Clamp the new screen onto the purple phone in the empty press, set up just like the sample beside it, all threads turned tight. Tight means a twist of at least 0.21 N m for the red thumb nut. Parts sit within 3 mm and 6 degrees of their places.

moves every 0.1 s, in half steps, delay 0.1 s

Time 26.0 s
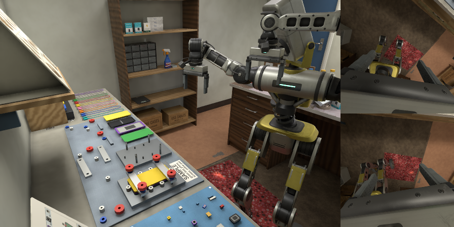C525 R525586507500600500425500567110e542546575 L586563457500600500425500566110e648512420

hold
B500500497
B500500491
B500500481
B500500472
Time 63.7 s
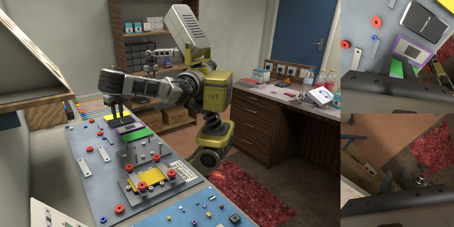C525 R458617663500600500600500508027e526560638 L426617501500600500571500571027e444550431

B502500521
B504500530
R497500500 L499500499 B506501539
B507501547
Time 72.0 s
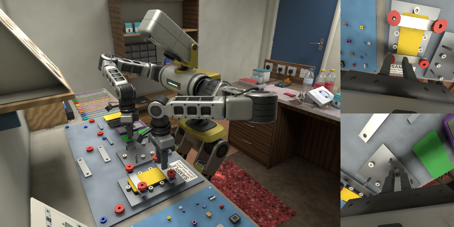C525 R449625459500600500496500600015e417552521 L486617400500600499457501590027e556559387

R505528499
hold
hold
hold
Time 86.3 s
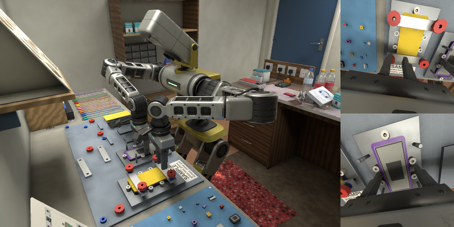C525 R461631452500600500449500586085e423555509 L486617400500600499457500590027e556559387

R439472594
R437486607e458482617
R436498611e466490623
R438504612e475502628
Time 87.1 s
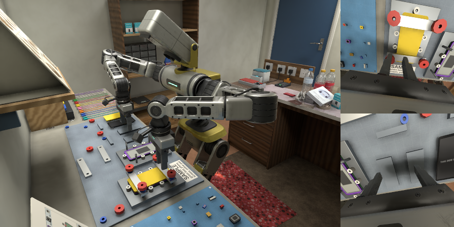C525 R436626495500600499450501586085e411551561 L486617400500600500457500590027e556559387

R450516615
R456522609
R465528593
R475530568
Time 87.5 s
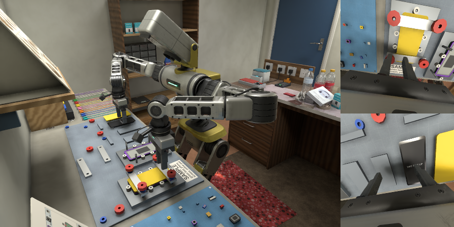C525 R425629520500600499450501586085e419561591 L486617400500600500457500590027e556559387

R486524540
R493512517
R498504503
hold
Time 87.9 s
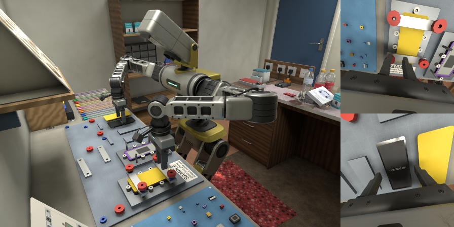C525 R421633530500600500449500586085e425567601 L486617400500600499457500590027e556559387

hold
R500512500e498494496
R500522500
R498520499
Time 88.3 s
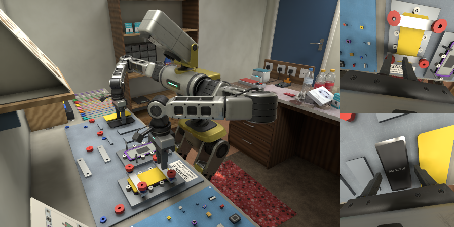C525 R421635530500600500449500586085e425566601 L486617400500600499457501590027e556559387

R500514500
R500508500
R500504500500500500481
hold
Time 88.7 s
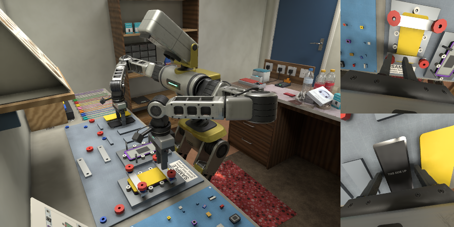C525 R421638530500600500450500586085e424567600 L486617400500600499457501590027e556559387

hold
hold
R501496498
R503476490500500500495
R508456477
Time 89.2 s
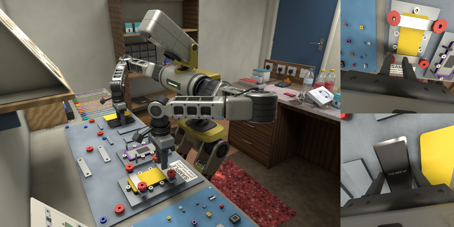C525 R421638530500600500450500586069e424567600 L486617400500600499457501590027e556559387

R520454445
R532464412
R540470394
R547472391
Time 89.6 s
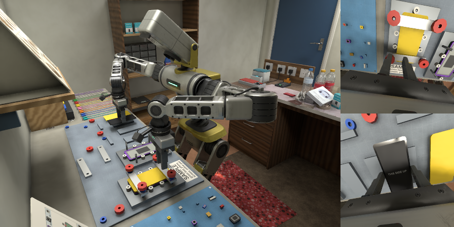C525 R426629518499600501450499586069e417560588 L486617400500600499457501590027e556559387

R548472392
R550474393e485464374
R552474394e498468374
R552472394e510474379
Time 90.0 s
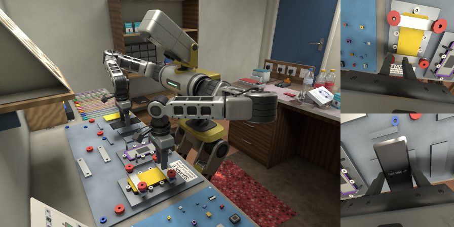C525 R436623494500600501450499586069e411551559 L485617400500600499457501590027e556559387

R555476396e518482384
R557482397e528488387
R561494397e536496389
R559510400e541508392
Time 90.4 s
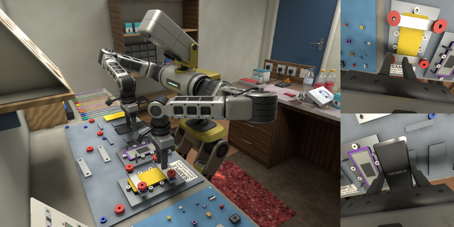C525 R449618471500600501450499586069e415547532 L486617400500600499457501590027e556559387

R552536417e537524408
R541558436e530534427
R522562462e520532454
R507554483
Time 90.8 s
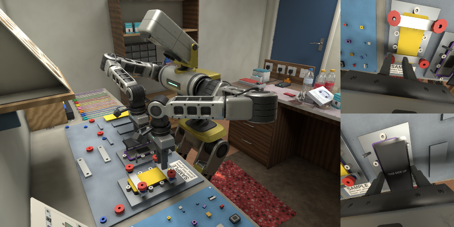C525 R461625453500600501450499586069e423551511 L486617400500600499457501590027e556559387

R499532497
hold
hold
hold
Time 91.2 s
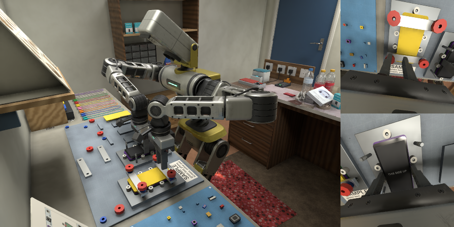C525 R462632451500600500450500586069e424555508 L486617400500600499457501590027e556559387

R500504500
R501508498
R501510498
R500508500
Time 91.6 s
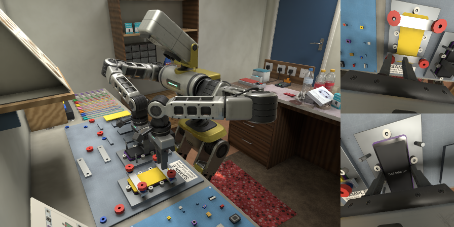C525 R462633451500600500450500586069e424555508 L486617400500600499457501590027e556559387

hold
hold
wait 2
R500502500500500500512
hold
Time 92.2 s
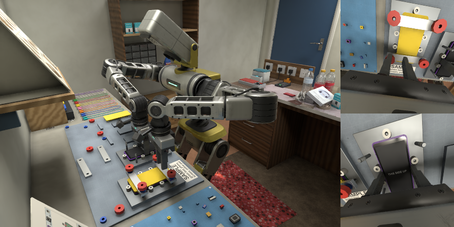C525 R462634451500600500450500586069e424556508 L486617400500600499457501590027e556559387

hold
hold
R496488507
R486470520
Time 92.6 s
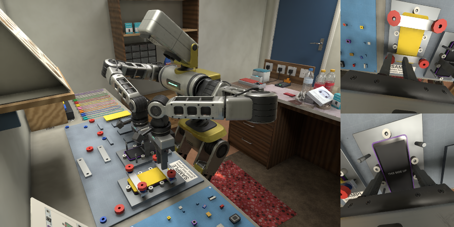C525 R462634451500600500450500586081e424556508 L486617400500600499457500590027e556559387

R471460543
R454466573
R443480594
R439492603e460486611
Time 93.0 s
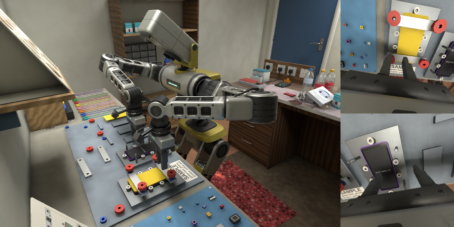C525 R454627463500600500450500586081e419551519 L486617400500600499457500590027e556559387

R439498606501500498509e469490618
R441502607
R441504607502500501500
R443506608
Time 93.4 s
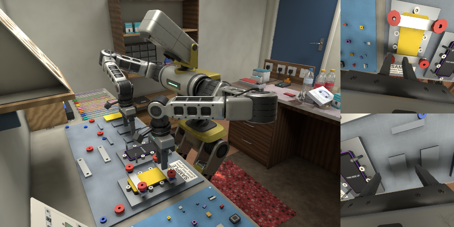C525 R441626486501600499450501586090e411550545 L486617400500600500457500590027e556559387

R444506609
R444504609e524522638
R446504610e539528633
R448506611e552540627
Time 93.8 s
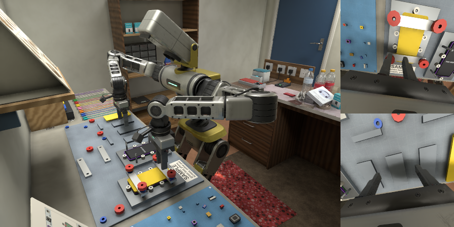C525 R428627510500600499450501586090e413555575 L485617400500600500457500590027e556559387

R448506611e565550625
R450506612e576556613
R452508611
R456514604
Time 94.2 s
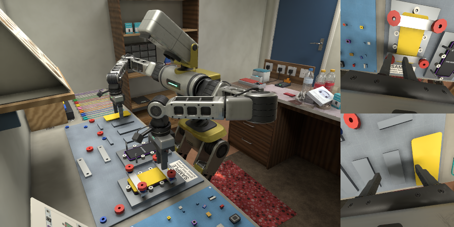C525 R418628534500600499450501586090e427565603 L486617400500600500457500590027e556559387

R464520587
R473526563
R483522538
R493510517
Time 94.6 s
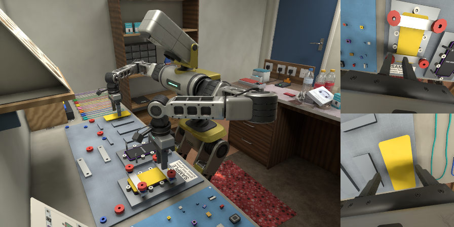C525 R411633551500600500450501586090e442577615 L486617400500600499457500590027e556559387

hold
hold
hold
hold
R500512500
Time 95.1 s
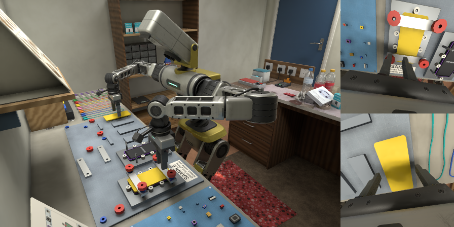C525 R410634552500600500450500586090e443578616 L486617400500600499457501590027e556559387

R500522500
R500520500
R500512500
R500508500
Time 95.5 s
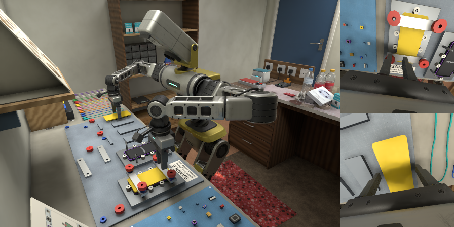C525 R411637552500600500450500586090e443578616 L486617400500600499457501590027e556559387

R500504500500500500479
hold
hold
hold
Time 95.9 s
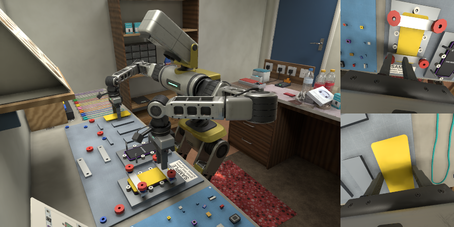C525 R411638552500600500450500586073e443577616 L486617400500600499457501590027e556559387

R501496498
R502476492500500500493
R507458479500498500504
R520458445
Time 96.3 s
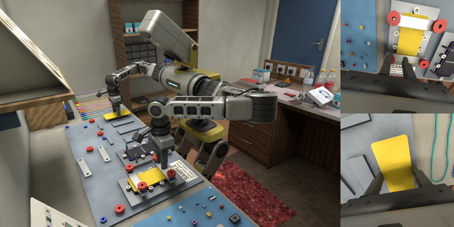C525 R411634550500600500450500586073e442577616 L486617400500600499457501590027e556559387

R535468412
R544476396
R545478394
R547480393
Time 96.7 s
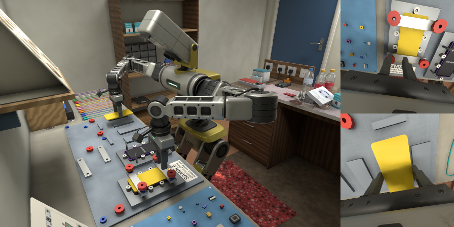C525 R417628534500600501449499586073e429568605 L486617400500600499457501590027e556559387

R548480392
R548480392e448448378
R550480393e462450374
R552480394e474460372
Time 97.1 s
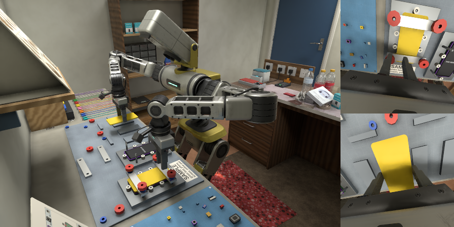C525 R428624511500600501449499586073e414556580 L485617400500600499457501590027e556559387

R554482395e486470372
R554482395e498474374
R554480395e510480379
R556484394e519486382
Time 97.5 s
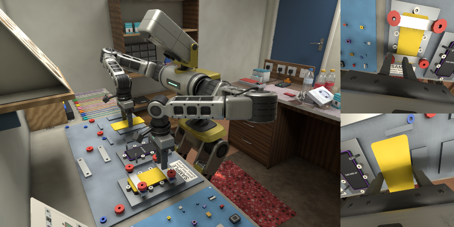C525 R441619485500600501449499586073e411548551 L486617400500600499457501590027e556559387

R558490395e529490385
R559498398
R558512402
R550536418
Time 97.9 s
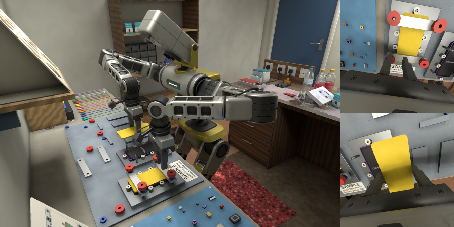C525 R455618462500600501449499586073e417546525 L486617400500600499457501590027e556559387

R536558438
R519560463
R507550483
R499528497
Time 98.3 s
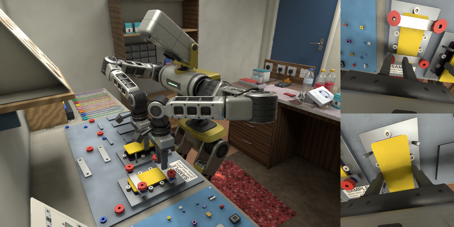C525 R462629451500600501449499586073e424553509 L486617400500600499457501590027e556559387

hold
hold
hold
R498504499
R498506499500502500500
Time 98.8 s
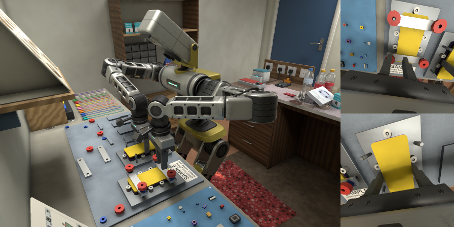C525 R462632451500600500449500586073e424555508 L486617400500600499457501590027e556559387

R500508500
R500508500
hold
hold
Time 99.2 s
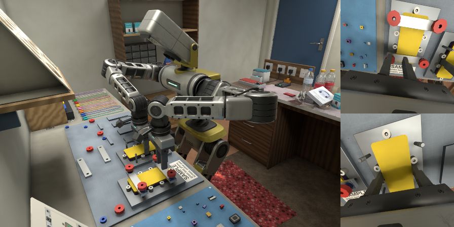C525 R462633451500600500450500586073e424556508 L486617400500600499457501590027e556559387

hold
hold
hold
R503500499
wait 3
R500500500500500500512
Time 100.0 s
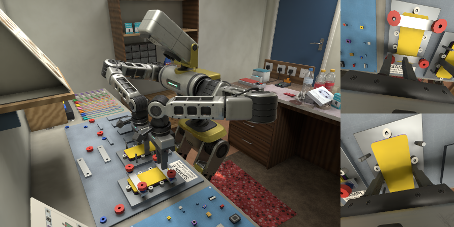C525 R462633451500600500450500586073e424556508 L486617400500600499457501590027e556559387

hold
hold
hold
R496486500500504500500
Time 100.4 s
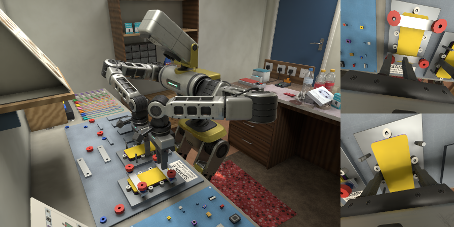C525 R462633451500600500450500586085e424556508 L486617400500600499457501590027e556559387

R488460500500512500500e499472513
R466440503500532500500
R435430504500562500500
R414442506500584500460
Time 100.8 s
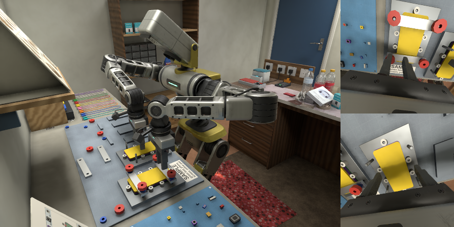C525 R456624451500600500466500594085e424551511 L486617400500600499457500590027e556559387

R406468506500592500460
R405496505500594500460
R405522505500594500500e488502521
R409542506502592501500
